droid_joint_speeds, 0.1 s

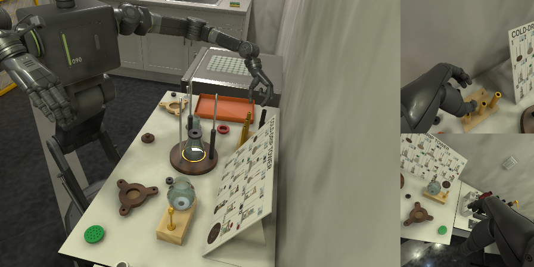R joints 86 68 -51 122 -96 92 -143, 398 -268 409, 0 0 -100, 97 26 0, 96, tips 15 -12 123, 21 106 124, 4 106 125, -13 107 122, -28 104 102. L joints 45 71 -46 76 100 -43 16, 539 455 193, 14 -54 -83, -97 -25 0, 36, tips 15 -22 124, 24 -72 126, 7 -73 125, -10 -40 66, -21 -39 60. Torso joints 382. Base. Camera 1048 -465 803, -52 60 -61, 73 68 4

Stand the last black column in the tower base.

[0.00, 0.00, 0.00, 0.00, 0.00, 0.00, 0.00, 0.00, 0.000, 0.000, 0.000, 0.000, 0.000, 0.000, 0.000, 0.000, 0.000, 0.000, 0.000, 0.000, 0.000, 0.000, 0.000, 0.09, -0.25, 0.07, -0.56, 0.10, -0.10, -0.30, 0.63, 0.000, 0.000, 0.000, 0.000, 0.000, 0.000, 0.000, 0.000, 0.000, 0.000, 0.000, 0.000, 0.000, 0.000, 0.000, 0.000, 0.000, 0.000, 0.00]
